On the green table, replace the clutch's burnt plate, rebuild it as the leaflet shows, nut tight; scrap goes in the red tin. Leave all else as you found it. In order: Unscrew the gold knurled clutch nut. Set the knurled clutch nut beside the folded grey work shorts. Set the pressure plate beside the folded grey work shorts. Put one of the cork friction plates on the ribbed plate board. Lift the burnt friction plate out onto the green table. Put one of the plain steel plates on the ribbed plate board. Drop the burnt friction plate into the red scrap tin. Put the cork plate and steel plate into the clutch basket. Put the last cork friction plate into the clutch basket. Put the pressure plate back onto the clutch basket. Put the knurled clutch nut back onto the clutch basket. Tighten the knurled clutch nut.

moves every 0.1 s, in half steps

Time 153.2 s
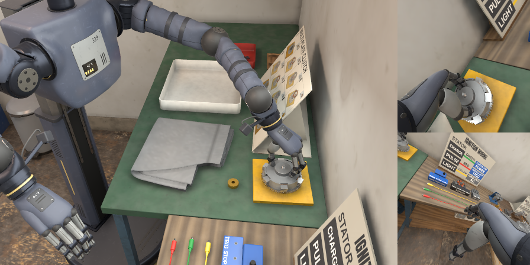C541 R424663359500600500588500452096t515488623i521606624m504606625r487607622l472604602e356557399 L552697436500600500418500557050t515487624i524422626m506422625r490457556l478459551e505641527

Lt500505500i500493500m500489500r500501504
Lm500494500r500502507l501502506
Lm501500500r500501504l500501503
L500498500r500499503l500500502
L500490500r500500502l500500502
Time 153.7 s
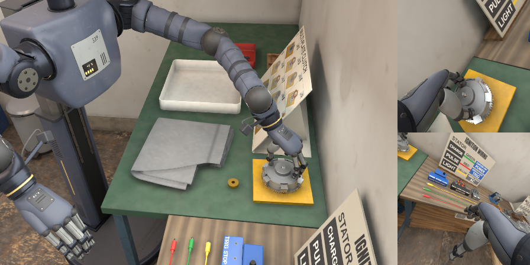C541 R424663359500600500588500452096t515488623i521606624m504606625r487607622l472604602e356557399 L552697436500600500418500557061t515491624i524416626m507415626r490458563l478460556e505641527

L500478500m500501500r500500502
L500466500
L500458500r500501501l501500502
L500462500r500501501
L500474500r500501501
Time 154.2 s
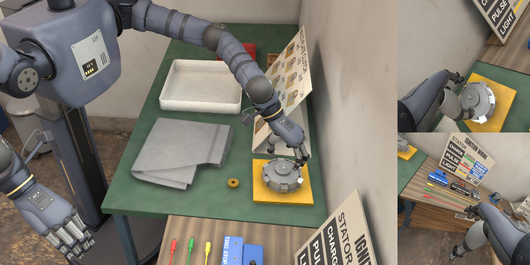C541 R424663359500600500588500452096t515488623i521606624m504606625r487607622l472604602e356557399 L552688436500600500418500557060t515491624i524416626m507415626r490460565l479461559e506637527

L500486500
hold
hold
hold
L487500500t500495500i500505500m500505500
L473500499
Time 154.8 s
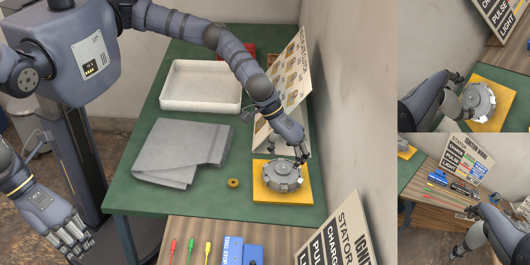C541 R424663359500600500588500452096t515488623i521606624m504606625r487607622l472604602e356557399 L551687436500600500418500557058t515490624i524417626m507417626r490460566l479461560e506637528

L453502498t500495500i500505500m500505500
L436504497t500498500i500501500m500501500
L416504497t500493500i500503500m500504499r500500499l500500499e503502512
L401506496t500499500i500501500m500502500r500500501l500501500
L400516495t500494499i500505499m500504499r500500499l500500499
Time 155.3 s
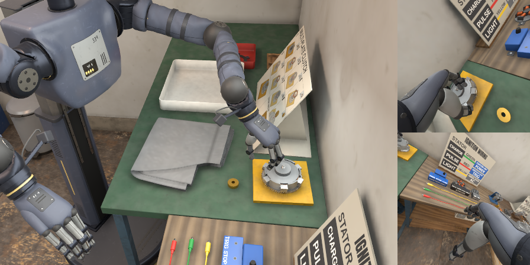C541 R424663359500600500588500452096t515488623i521606624m504606625r487607622l472604602e356557399 L533688435501600500418501557045t515483624i524422626m507423625r490460565l479461559e507638531

L407528495t500501500i500500499m500499500r500500501l500500501
L428542497i500499500
L451548497
L476546499e492518494
L490534500t500501500
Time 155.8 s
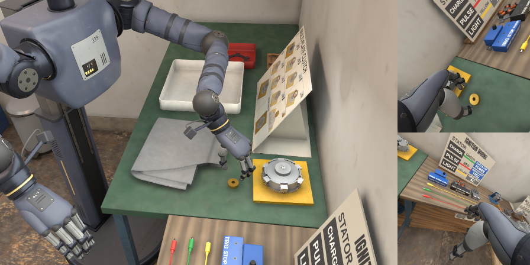C541 R424663359500600500588500452096t515488623i521606624m504606625r487607622l472604602e356557399 L516698434501600500418500557046t515483624i524422625m507422625r490460566l479461560e504645529

L499516502
L499506502
hold
hold
L503512500
L503526500
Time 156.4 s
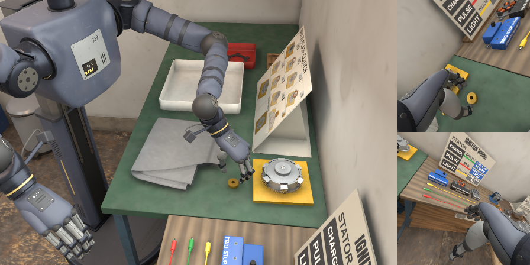C541 R424663359500600500588500452096t515488623i521606624m504606625r487607622l472604602e356557399 L516701434500600500418500557046t515484624i524422625m507422625r490460566l479461560e504646529

L502536501
L500536500
L500530500
L500524500
L500512500
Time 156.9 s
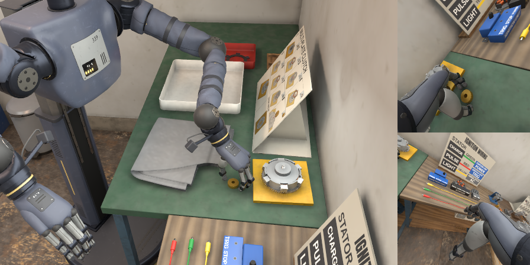C541 R424663359500600500588500452096t515488623i521606624m504606625r487607622l472604602e356557399 L516709434500600500418500557047t515484624i524422625m507422625r490460566l479461560e502650529

hold
hold
Lt500495500i500505500m500505500
hold
Lt500495500i500505500m500505500
Lt500496500i500505500m500505500
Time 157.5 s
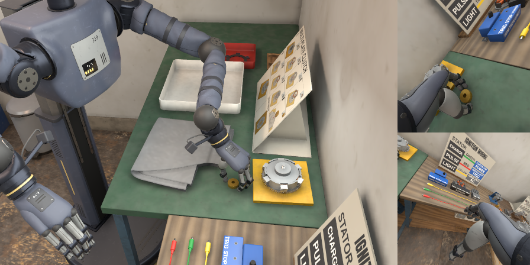C541 R424663359500600500588500452096t515488623i521606624m504606625r487607622l472604602e356557399 L516710434500600500418500557037t515480624i524427625m507427625r490460566l479461560e502651529

Lt500496500i500505500m500505500
Lt500496500i500505500m500505500
Lt500496500i500505500m500505500
Lt500501500i500505500m499500500
Lt500496499i499501499m500501499l500500499
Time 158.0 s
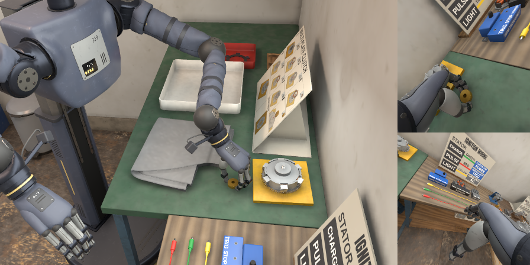C541 R424663359500600500588500452096t515488623i521606624m504606625r487607622l472604602e356557399 L516710434500600500418500557029t515477625i524434626m506432626r490460566l479461560e502651529

Lt500490498i499503499m500504499r500500498l500500498
Lt501485497i499504499m500506498r500500497l501500497
Lt501489498i500504499m500504499r500500497
L500496500i499505499m500506498r500500497l501499497
L500490500t501489498r500500497
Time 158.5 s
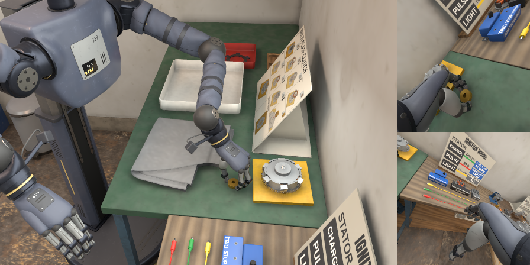C541 R424663359500600500588500452096t515488623i521606624m504606625r487607622l472604602e356557399 L516710434500600500418500557027t515476624i524434625m506433625r490460563l479461557e502651529

L500480500r500500497l500500498
L499470502r500500497l500500498
L499468502i500506498l500500498
L500474500t501487497m499507498r500499497l500499498e507482498
L500484500502500501500t501485496i499507498l500499498
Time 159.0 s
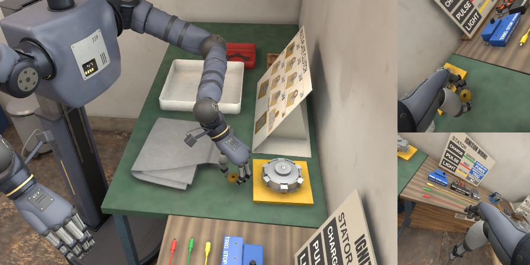C541 R424663359500600500588500452096t515488623i521606624m504606625r487607622l472604602e356557399 L516703434500600500418500557027t515475625i524434625m506433625r490460559l479460553e503648529

hold
L500496500r499499499l500499499
Lm500508497l500499499
hold
L500492500r500498499
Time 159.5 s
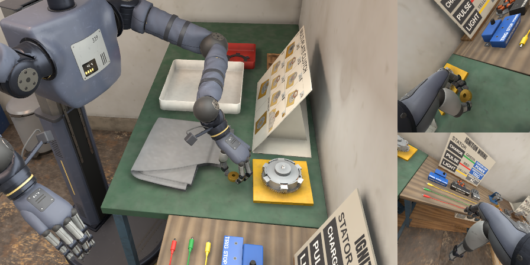C541 R424663359500600500588500452096t515488623i521606624m504606625r487607622l472604602e356557399 L516702434500600501418500557026t515475624i524434625m506433625r490459557l478458551e504647529

L500480500
L502464501500498500500
L504446501500496500500
L513440500500490500500
L522448502500484500500
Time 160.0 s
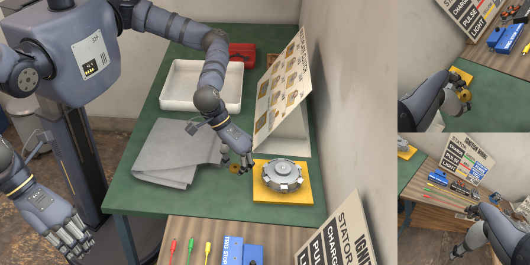C541 R424663359500600500588500452096t515488623i521606624m504606625r487607622l472604602e356557399 L517692434500600500416500554026t515475624i524434625m506433625r490457556l478458551e505642529

L532466502500476500500
L542480502500470500500e499484482
L547492502500466500500e496490476
L550496501500464500500e494490475
L552500503500462500500
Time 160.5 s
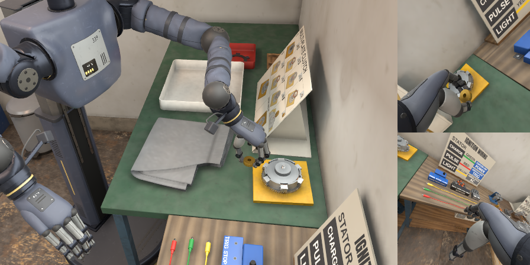C541 R424663359500600500588500452096t515488623i521606624m504606625r487607622l472604602e356557399 L528687435499600500404499529026t515475624i524434625m506433625r490457556l478458551e504639524

L552502503501462498500
L552502503501462498500
L550500501500462500500
L550500501498462499500
L552500503500462497500
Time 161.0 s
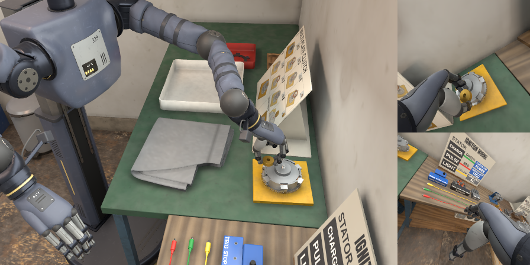C541 R424663359500600500588500452096t515488623i521606624m504606625r487607622l472604602e356557399 L542688436499600500400499494026t515475624i524434625m506433625r490457556l478458551e501638514

L547500502501466498500
L540500501500470500500
L530500501498478499500
L522500502500484497500
L513500503501490498500
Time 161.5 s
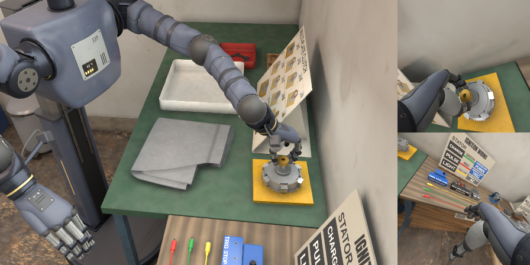C541 R424663359500600500588500452096t515488623i521606624m504606625r487607622l472604602e356557399 L552688436500600500405500469026t515475624i524434625m506433625r490457556l478458551e495636503

Lt500486497
hold
hold
L500498500
hold
hold
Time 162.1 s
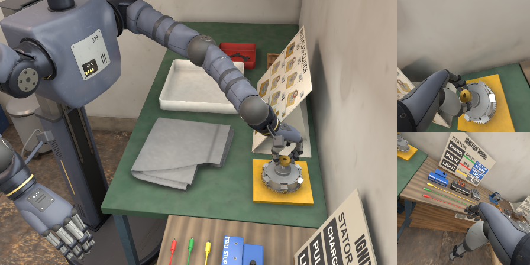C541 R424663359500600500588500452096t515488623i521606624m504606625r487607622l472604602e356557399 L553688436500600500405500468027t515475624i524434625m506433625r490457556l478458551e494635501

L500504500
L499510502
L499514502
L500514500
L500512500
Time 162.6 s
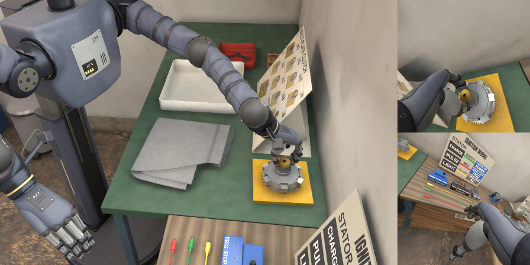C541 R424663359500600500588500452096t515488623i521606624m504606625r487607622l472604602e356557399 L553690436500600500405500468027t515475624i524434625m506433625r490457556l478458551e494636501

L500510500500506500500
L500506500500538500500
L500502500499574502500e552508589
L500502503499592502500
L500502503499594502500
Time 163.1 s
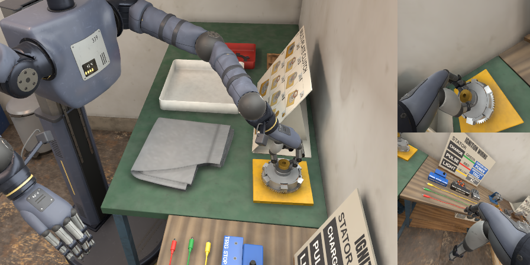C541 R424663359500600500588500452096t515488623i521606624m504606625r487607622l472604602e356557399 L552692436500600501401500512027t515475625i523434625m506433625r490457556l478458551e501638516

L500500500500594500500
L500500500500594500500
L500500503497588500500e515500540
L502500501497582500500i500506499
L502500501497560500500t500493499i500503500m500503499e503498505
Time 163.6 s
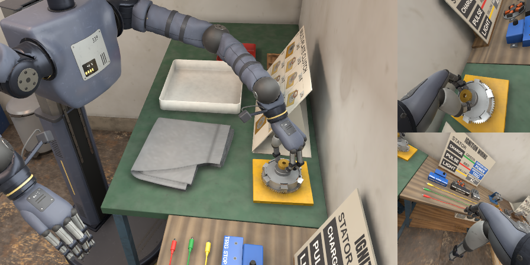C541 R424663359500600500588500452096t515488623i521606624m504606625r487607622l472604602e356557399 L552692436500600501441500581027t516475625i524434625m506433625r490457556l478458551e506639529

L502500501497528500500t500501500i499500500m500499500
Lt500502500i499498500m500498500
L502502501500500500500t499503500i500497500m500497500
Lt499503500i500496500m500496500
Lt499507500i500492500m500492500r500502502l500501502
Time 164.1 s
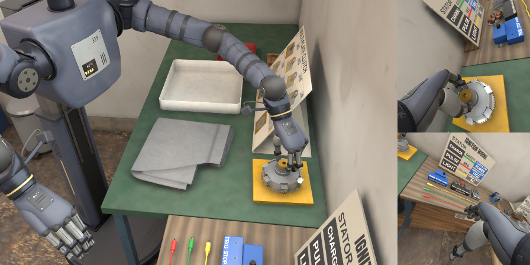C541 R424663359500600500588500452096t515488623i521606624m504606625r487607622l472604602e356557399 L552692436500600500452500588034t515479625i523430626m506430625r490457556l478458551e506639529

Lt500511500i500487500m500488500r500503504l501502503
Lm500490500r500502506l501502506
hold
Ll500500503
Lr500500502l500500502
L500498500r500500502
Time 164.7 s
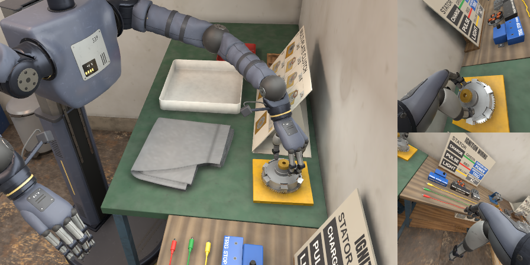C541 R424663359500600500588500452096t515488623i521606624m504606625r487607622l472604602e356557399 L552692436500600500452500588057t515490625i523418626m506417625r490460563l478461558e506639529

Lt500499500r500500502l500500502
Lr500500502
L500500500
Lr500500501
hold
L513500493502492501500
L536498480502482501500
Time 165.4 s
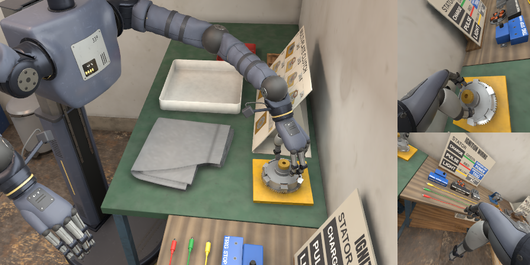C541 R424663360500600500588500452096t515488623i521606624m504606625r487607622l472604602e356557399 L555692435500600500448500586057t515489625i523418626m506417625r490460566l478460560e505639527

L543496475500474500500
L536500483500472500500
L528498487498472499500
L521498483500472497500t502492500
L510498477500472497500t503491500
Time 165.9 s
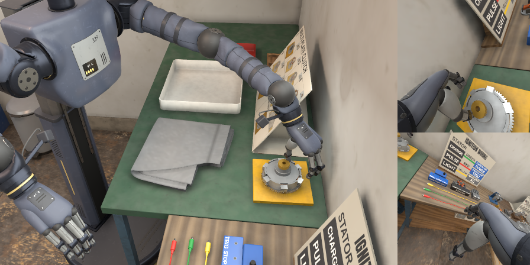C541 R424663360500600500588500452096t515488623i521606624m504606625r487607622l472604602e356557399 L563692432500600501429499570061t511493624i523418626m506417625r490460566l478460560e502636516

L498500473498470499500t505491500
L489500476500470500500t507493500
L481500479500472500500t510496500
L471500485500478500500t512502501
L468502495t509508501e507498513
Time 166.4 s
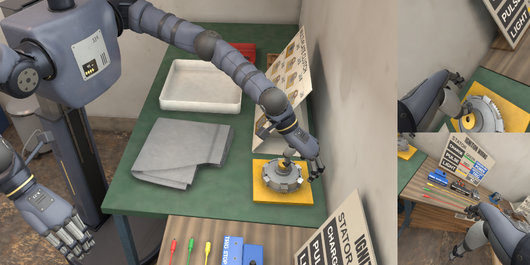C541 R424663359500600500588500452096t515488623i521606624m504606625r487607622l472604602e356557399 L560691427500600500415500552048t518481624i523418626m506417625r490460566l478460560e499635510

L473504509t505510501e515498530
L481500521t499507501
L489500527t496504500
L499502530t494503500
L511502531t492502500
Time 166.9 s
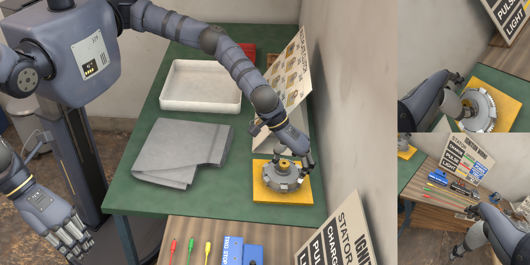C541 R423663359500600500588500452096t515488623i521606624m504606625r487607622l472604602e356557399 L556692432500600500415500552059t522491624i523418626m506417625r490460566l478460560e503635518

L522500530t491501500
R503498502 L533500523t490497500
R503500502 L537502509t491493499
L532502492t494490500
R500502497 L520500478t499492500
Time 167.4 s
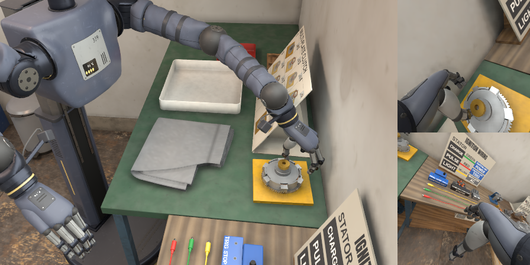C541 R424663360500600500588500452096t515488623i521606624m504606625r487607622l472604602e356557399 L563692435500600501414499552057t509490624i523418626m506417625r490460566l478460560e503635518

L508498473t502494500
L498498470t504496500
L487498472t506499500
L477500471t508501501
L471502479t510505501
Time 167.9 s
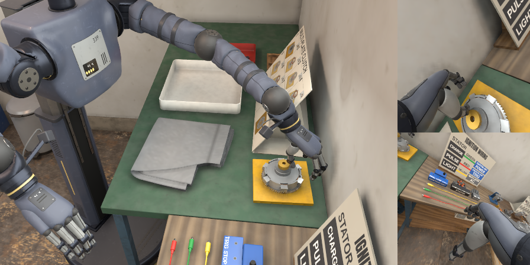C541 R424663359500600500588500452096t515488623i521606624m504606625r487607622l472604602e356557399 L563692428500600500415500552046t509478623i523418626m506417625r490460566l478460560e499635510

L463502489t511509502
L467504507t509514501
L475504521t504515501
L491502531t500510500e520496542
L501502531t498505500
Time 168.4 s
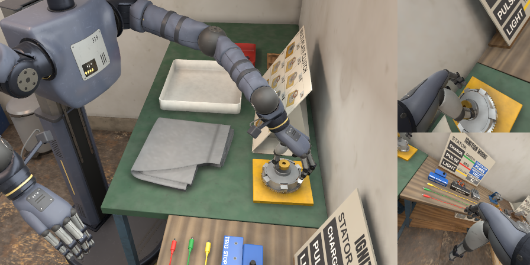C541 R423663359500600500588500452096t515488623i521606624m504606625r487607622l472604602e356557399 L556692431500600500415500552062t521494624i523418626m506417625r490460566l478460560e503635517

L510500529t497502500
L519500525t495499500
L526500516t494496500
L532500508t493493500
L531500494t494489500
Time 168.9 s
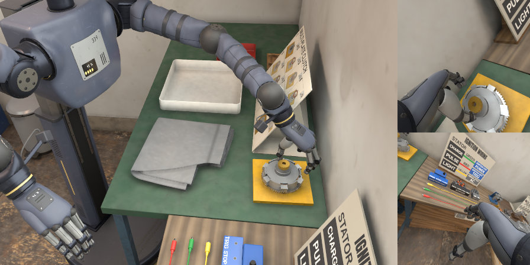C541 R423663360500600500588500452096t515488623i521606624m504606625r487607622l472604602e356557399 L561692436500600501414499552066t514499624i523418626m506417625r490460566l478460560e504635520

L523500480t497487500
L511500470t501488500
L499498466t504491500
L488498467t505495500
L475498470t508498501
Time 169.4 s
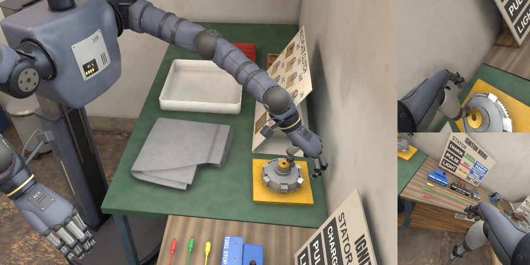C541 R424663359500600500588500452096t515488623i521606624m504606625r487607622l472604602e356557399 L563692430500600501415500552048t509481623i523418626m506417625r490460566l478460560e500635510

L469498478t509503501
L465500490t509508502
L469502506t506511501
L477504520t502513501
L490502528t499509500
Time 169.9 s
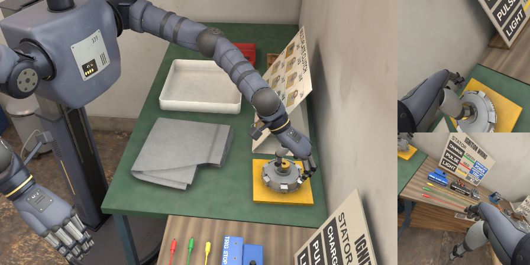C541 R423663359500600500588500452096t515488623i521606624m504606625r487607622l472604602e356557399 L556692429500600500415500552056t521488625i523418626m506417625r490460566l478460560e502635515

L501500531t497507500
L506500525t495505500e510494529
Lt493501500
Lt492498500
L502500501t494495500
